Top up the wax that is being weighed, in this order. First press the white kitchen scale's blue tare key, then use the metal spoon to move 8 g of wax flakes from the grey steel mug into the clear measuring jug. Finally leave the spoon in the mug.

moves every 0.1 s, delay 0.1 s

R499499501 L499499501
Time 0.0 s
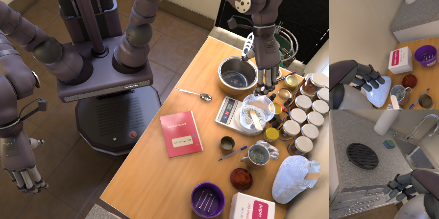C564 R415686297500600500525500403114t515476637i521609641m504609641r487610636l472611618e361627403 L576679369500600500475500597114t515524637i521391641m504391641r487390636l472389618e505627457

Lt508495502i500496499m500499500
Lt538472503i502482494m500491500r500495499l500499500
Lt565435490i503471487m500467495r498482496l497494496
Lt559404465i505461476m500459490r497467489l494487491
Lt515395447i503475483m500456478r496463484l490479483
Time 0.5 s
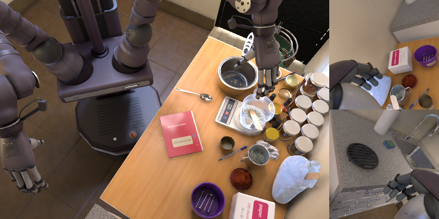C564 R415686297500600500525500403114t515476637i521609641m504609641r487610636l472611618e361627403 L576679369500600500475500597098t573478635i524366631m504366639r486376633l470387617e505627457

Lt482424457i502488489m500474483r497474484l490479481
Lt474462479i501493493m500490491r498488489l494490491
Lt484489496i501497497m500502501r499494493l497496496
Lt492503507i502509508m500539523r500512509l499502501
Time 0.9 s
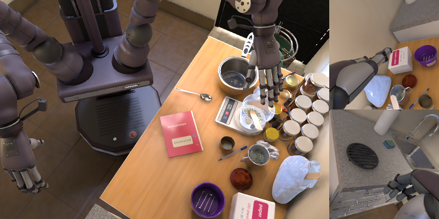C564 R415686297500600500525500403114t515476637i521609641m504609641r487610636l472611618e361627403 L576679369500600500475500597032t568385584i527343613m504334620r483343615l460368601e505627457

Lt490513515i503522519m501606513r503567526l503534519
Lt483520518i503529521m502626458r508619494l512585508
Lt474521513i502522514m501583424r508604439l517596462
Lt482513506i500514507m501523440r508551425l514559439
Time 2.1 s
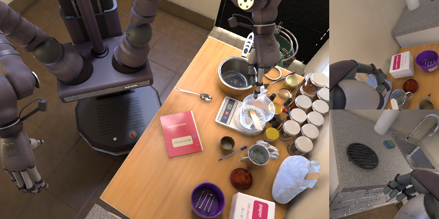C564 R415686297500600500525500403114t515476637i521609641m504609641r487610636l472611618e361627403 L576680370496599487473511596000t535411606i529382640m506469567r492471561l478469556e503627461

L494558515481475505500
L489571515490474503500
L486578515497475501500
L484574513502478500500
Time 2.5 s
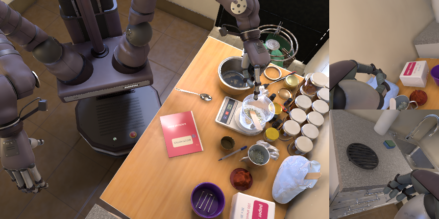C564 R415686297500600500525500403114t515476637i521609641m504609641r487610636l472611618e361627403 L574699373497594466448527581000t535411606i529382640m506469567r492471561l478469556e497627468

L484568512504481499500
L485561511506483499500
L486554511506486499500
L487548510506488499500
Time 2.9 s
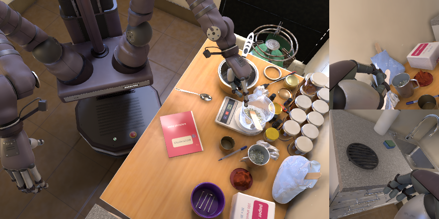C564 R415686297500600500525500403114t515476637i521609641m504609641r487610636l472611618e361627403 L570721377504595470432524569000t535411606i529382640m506469567r492471561l478469556e494625461

L488544509506490499500e501496465
L488544510507490499500e507499467
L486548512509489499500e516502471
L483553514510487499500
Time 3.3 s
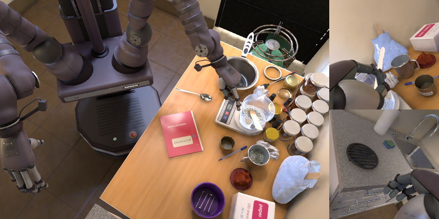C564 R415686297500600500525500403114t515476637i521609641m504609641r487610636l472611618e361627403 L566737380508597478424521562000t535411606i529382640m506469567r492471561l478469556e496624450

L483552514510488499500
L484546513509489499500
L488532510507493500500
L493517506
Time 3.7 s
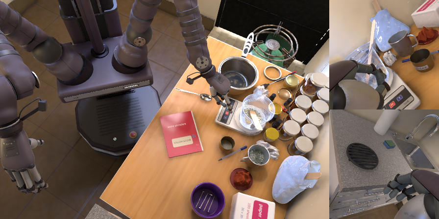C564 R415686297500600500525500403114t515476637i521609641m504609641r487610636l472611618e361627403 L562754385512599490416515553000t535411606i529382640m506469567r492471561l478469556e508628447

hold
hold
hold
hold
hold
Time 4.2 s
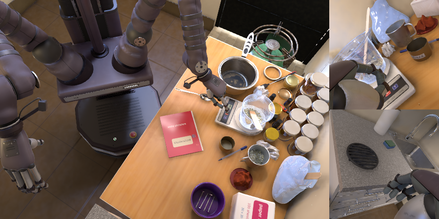C564 R415686297500600500525500403114t515476637i521609641m504609641r487610636l472611618e361627403 L560757386512599493415514551000t535411606i529382640m506469567r492471561l478469556e511629447

hold
L500498501
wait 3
L499506500
L499513500
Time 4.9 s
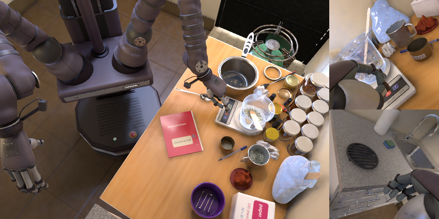C564 R415686297500600500525500403114t515476637i521609641m504609641r487610636l472611618e361627403 L561757386512599493415514551000t535411606i529382640m506469567r492471561l478469556e511629447

L499524499
L500530499
L500528500
L500522500
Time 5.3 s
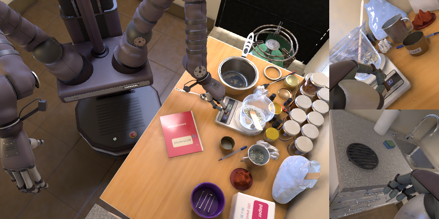C564 R415686297500600500525500403114t515476637i521609641m504609641r487610636l472611618e361627403 L561765385511599493415514551000t535411606i529382640m506469567r492471561l478469556e523635447

L499514501
L499509501
L499506501
L499503501i500502501
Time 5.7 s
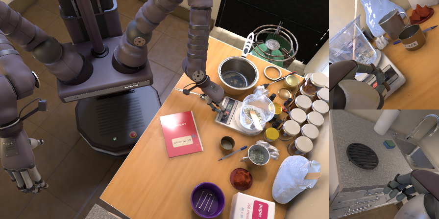C564 R415686297500600500525500403114t515476637i521609641m504609641r487610636l472611618e361627403 L561769385512599492415515551000t535411606i529380639m506469567r492471561l478469556e528639447

L500496501
L500488501i501503501
L500481501i501504501
L499478501
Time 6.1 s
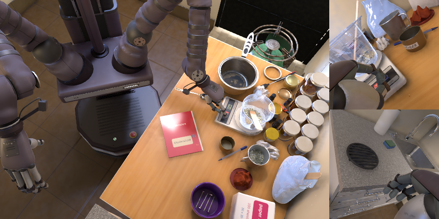C564 R415686297500600500525500403114t515476637i521609641m504609641r487610636l472611618e361627403 L561766385512599492415514551000t535411606i530383640m506469567r492471561l478469556e525636447

L499483501i500499500
L499490501
hold
hold
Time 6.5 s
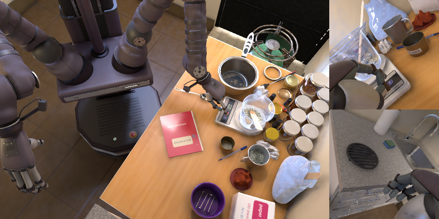C564 R415686297500600500525500403114t515476637i521609641m504609641r487610636l472611618e361627403 L561762385512599493415514551000t535411606i530382640m506469567r492471561l478469556e519633447

hold
hold
hold
hold
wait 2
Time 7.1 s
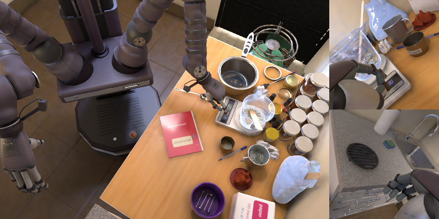C564 R415686297500600500525500403114t515476637i521609641m504609641r487610636l472611618e361627403 L561762385512599493415514551000t535411606i530382640m506469567r492471561l478469556e519633447

R499498501 L499498501
R499494501e500494500 L499494501e502495501
R499487501e500487500 L499487501e502488501
R499478501e500479500 L500478501e502480501
R499471501e500474500 L500471501e498473500
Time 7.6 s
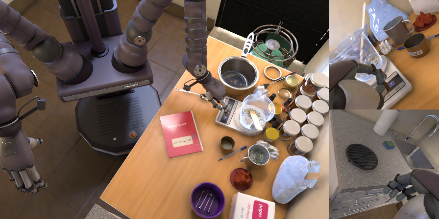C564 R415683297500600500525500403114t515476637i521609641m504609641r487610636l472611618e361624403 L561759385512599493415514551000t535411606i530382640m506469567r492471561l478469556e519629447

R499465501e500472500 L500465501e492468500
R499466501e500472500 L499466501e493468499
R499469501e500472500 L499469501e497470500
R500472501e500472500 L499471501e501472500
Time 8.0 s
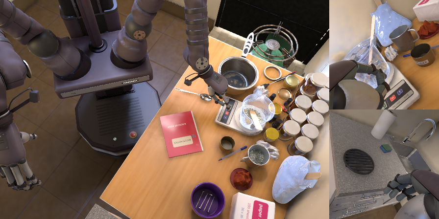C564 R415672297500600500525500403114t515476637i521609641m504609641r487610636l472611618e361615403 L561748385512599493415514551000t535411606i530382640m506469567r492471561l478469556e517619447

R500470501e500472500 L499471501e500472500
R500470502e500472500 L499470501e499472500
R499471501e500472501 L499471501e499472500
R499472501e500472501 L500472501e501473500
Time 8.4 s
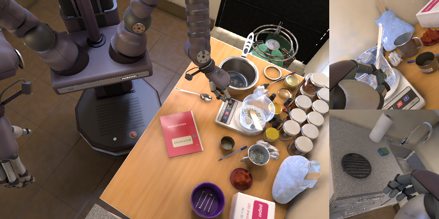C564 R415663297500600500525500403114t515476637i521609641m504609641r487610636l472611618e361605403 L561739385512599493415514551000t535411606i530382640m506469567r492471561l478469556e516610447

R499472501e500472500 L500472501e501473499
R499472501e500472500 L500472501e502473500
R499472501e500472500 L499472501e502473500
R499472501e500472500 L499472501e502473500
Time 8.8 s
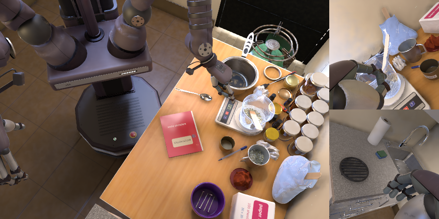C564 R415654297500600500525500403114t515476637i521609641m504609641r487610636l472611618e361596403 L561730385512599493415514551000t535411606i530382640m506469567r492471561l478469556e517601447

R499475501e500472500 L499474501e505475500
R499480501e500474500 L499479501e510479500
R499488501
hold
